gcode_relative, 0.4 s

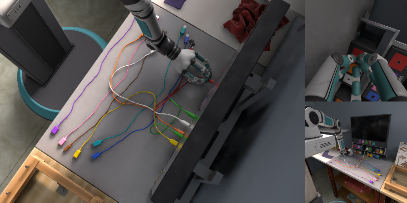R 735 198 41, 95 0 -31, 25 -59 77, 14, tips 0 -15 147, 14 -5 147, 9 12 147, -9 12 147, -22 -6 147. Base. Camera 748 -245 1274, -11 19 -98, 85 53 1

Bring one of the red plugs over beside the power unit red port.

G91 G1 X0.7 Y-0.2 Z0.0 A0.0 B0.0 C0.0 S0.0
M100 (thumb) 0.0 5.2 -2.1
M100 (index) -6.7 2.1 -3.9
M100 (middle) -3.5 -5.7 -3.7
M100 (ring) 3.7 -4.9 -3.7
M100 (little) 9.4 3.0 -3.4
